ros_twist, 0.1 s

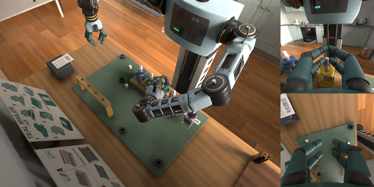R 409 -363 1025, 0 0 -100, -97 26 0, 24, tips 18 -20 131, 19 20 131, -19 20 131, -19 -20 131. L 326 57 979, -96 -27 -10, -27 96 -2, 0, tips 18 8 131, 19 -5 131, -19 -13 131, -19 12 131. Base. Camera 793 360 1659, -40 -40 -83, -71 70 1

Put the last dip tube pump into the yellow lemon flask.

right_twist: {linear: {x: 0.000, y: 0.000, z: 0.000}, angular: {x: 0.00, y: 0.00, z: 0.00}}
right_gripper: {position: 0.024}
right_thumb: {thumb_x: 0.000, thumb_y: 0.000, thumb_z: 0.000}
right_index: {index_x: 0.000, index_y: 0.000, index_z: 0.000}
right_middle: {middle_x: 0.000, middle_y: 0.000, middle_z: 0.000}
right_ring: {ring_x: 0.000, ring_y: 0.000, ring_z: 0.000}
left_twist: {linear: {x: 0.000, y: 0.000, z: 0.000}, angular: {x: 0.00, y: 0.00, z: 0.00}}
left_gripper: {position: 0.000}
left_thumb: {thumb_x: 0.000, thumb_y: 0.000, thumb_z: 0.000}
left_index: {index_x: 0.000, index_y: 0.000, index_z: 0.000}
left_middle: {middle_x: 0.000, middle_y: 0.000, middle_z: 0.000}
left_ring: {ring_x: 0.000, ring_y: 0.000, ring_z: 0.000}
cmd_vel: {linear: {x: 0.000, y: 0.000}, angular: {z: 0.00}}
